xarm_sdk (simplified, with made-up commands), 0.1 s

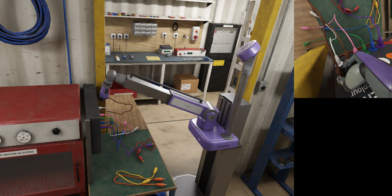R 868 -238 389, 51 -68 -52, -9 56 -82, 14, tips 16 33 121, 22 63 123, 8 62 123, -8 29 64, -17 31 56. Base. Camera 988 1285 1157, -28 -85 -45, -96 28 8
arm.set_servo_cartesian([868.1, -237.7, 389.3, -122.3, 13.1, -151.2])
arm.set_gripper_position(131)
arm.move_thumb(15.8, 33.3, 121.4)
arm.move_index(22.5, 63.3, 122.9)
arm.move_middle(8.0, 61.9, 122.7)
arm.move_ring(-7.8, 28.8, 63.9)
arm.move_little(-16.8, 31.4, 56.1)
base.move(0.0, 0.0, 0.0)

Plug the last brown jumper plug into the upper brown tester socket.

arm.set_servo_cartesian([874.0, -240.3, 389.8, -122.0, 13.4, -151.2])
arm.set_gripper_position(4)
arm.move_thumb(22.7, 76.5, 92.6)
arm.move_index(19.8, 35.7, 112.7)
arm.move_middle(4.4, 38.2, 109.8)
arm.move_ring(-8.1, 29.0, 62.7)
arm.move_little(-16.6, 31.3, 56.6)
base.move(0.2, -0.1, 0.0)
